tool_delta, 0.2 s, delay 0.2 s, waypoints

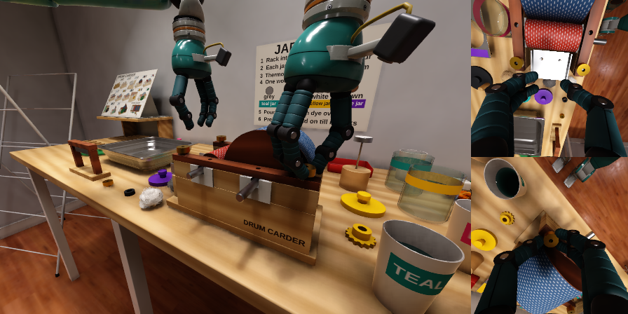R 93 71 205, -4 100 -1, -95 -4 -32, 17, tips 0 -17 146, 12 17 147, -12 17 147. L -84 34 377, 2 100 2, -46 2 -89, 34, tips 0 26 145, 12 -25 146, -12 -25 146. Base. Head 30 17. Camera 1082, 0 30 96, 100 0 0

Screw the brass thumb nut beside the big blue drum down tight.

R500500501500500509483t500537475i500470484m500471485 L500501500500500502499t500500500i500500500m500500500 B500500500 E498500
